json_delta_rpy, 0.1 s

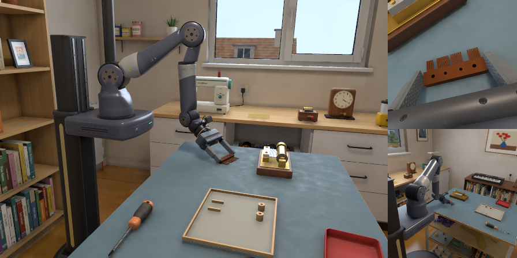R 542 19 19, 78 -26 -57, -33 -95 -1, 95. Base. Camera 779 -1085 422, -31 92 -26, 95 32 2

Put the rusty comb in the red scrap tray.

{"arm": {"position": {"x": 0.1, "y": 0.9, "z": 3.9}, "grip": 0.78}}
